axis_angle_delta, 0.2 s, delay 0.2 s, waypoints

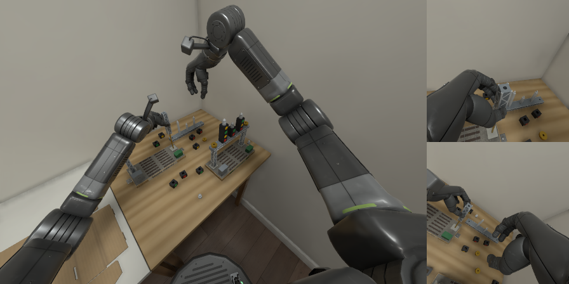R 602 -89 343, -1 -1 -100, 87 49 -1, 33, tips 15 23 124, 23 71 126, 6 71 125, -10 40 66, -22 39 59. L 655 54 193, 40 -59 -70, -86 -52 -5, 13, tips 15 -33 124, 23 -61 125, 6 -61 125, -10 -43 56, -22 -41 51. Base. Head -14 41. Camera 110 -20 590, 68 -18 -71, -24 -97 2

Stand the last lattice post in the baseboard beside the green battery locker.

right position: 0.0 -0.1 0.0; rotation: 0.43 -0.78 0.46 0.8; gripper: 3.4; thumb: 0.0 -0.1 0.0; index: 0.0 0.0 0.0; middle: 0.0 0.1 0.0; ring: 0.0 0.0 0.0; little: 0.0 0.0 0.0
left position: 0.1 0.0 -5.1; rotation: 0.58 0.75 0.32 0.4; gripper: 0.0; thumb: 0.2 -2.0 -0.7; index: -0.2 1.0 -0.4; middle: -0.1 1.0 -0.4; ring: 0.0 0.1 0.0; little: 0.1 0.1 0.1
base: 0.0 0.0 0.0
